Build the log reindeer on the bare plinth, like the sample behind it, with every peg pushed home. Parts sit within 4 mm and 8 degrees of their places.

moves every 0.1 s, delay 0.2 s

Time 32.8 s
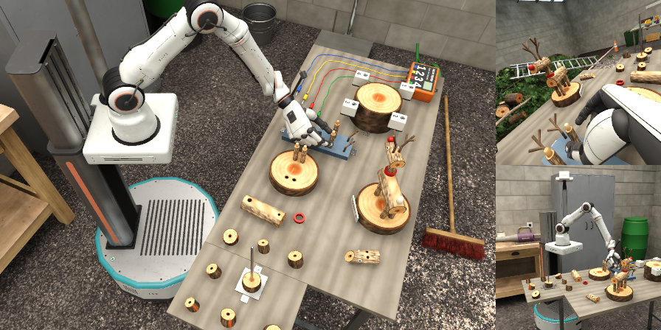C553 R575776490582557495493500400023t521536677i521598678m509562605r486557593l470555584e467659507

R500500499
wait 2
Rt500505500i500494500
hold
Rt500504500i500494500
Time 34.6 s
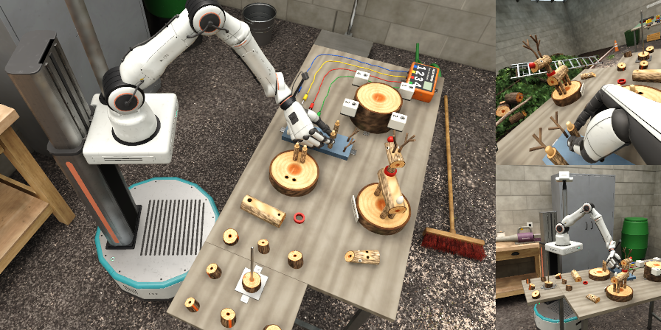C553 R576777490582557495493500400003t521547676i523581678m509561601r486557590l470556581e467659507

R497472497m500500496r500501496l500501497
R493468492500502500500m500500496r500501496l500501497
R487462485500505500500m500500496r499501496l500501497
R481458480500507500500m500500496r499501496l500501497
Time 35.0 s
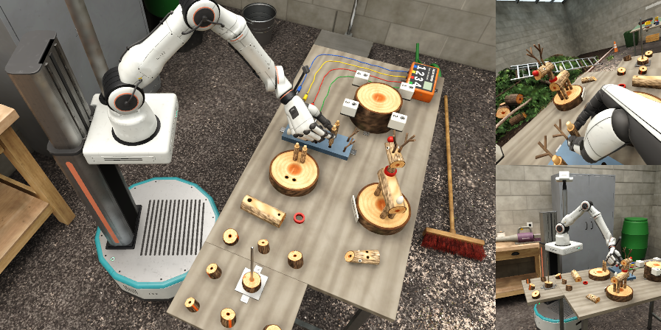C553 R575766489582557494492500400003t521547676i523580678m509562596r486558585l470557577e461652505

R478460477500507500500i502484495m500500496l500501497
R475468473500507500500m500501497r500502498
R471475468500508500500
R468483465500508500500m500502498r500502499
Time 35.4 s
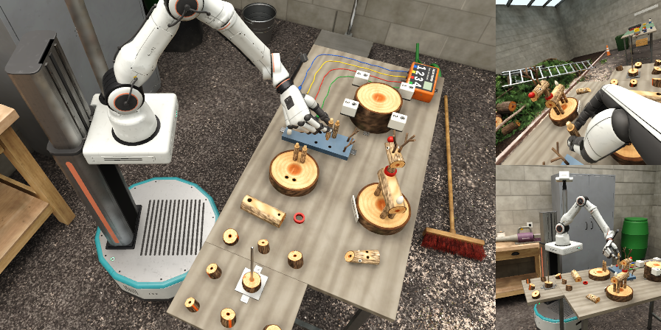C553 R567749480581557487483500401003t521547676i523580678m509562591r486559581l469559573e449640499

R466490463499508499500
R466500464499508500500
R469511466500508500500
R472521469500508500500
